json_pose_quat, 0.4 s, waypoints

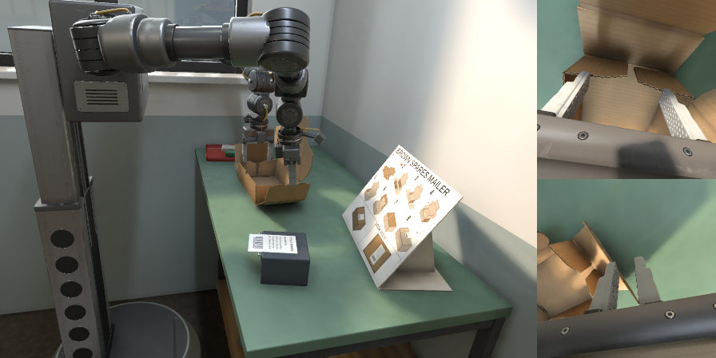R 541 -177 991, 16 8 -98, -23 -97 -12, 21. L 510 162 934, 0 1 -100, 100 8 0, 86. Base. Camera 203 -1137 1407, 24 89 -38, 97 -24 6
{"right": {"position": [0.541, -0.177, 0.991], "rotation": [0.051, -0.988, 0.122, -0.076], "gripper": 0.021}, "left": {"position": [0.510, 0.162, 0.934], "rotation": [0.000, -0.679, -0.734, -0.004], "gripper": 0.086}, "base": [0.000, 0.000, 0.000]}

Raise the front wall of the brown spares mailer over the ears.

{"right": {"position": [0.545, -0.207, 0.955], "rotation": [0.046, -0.993, -0.032, -0.101]}, "left": {"position": [0.512, 0.162, 0.925], "rotation": [0.001, -0.679, -0.734, 0.000]}}
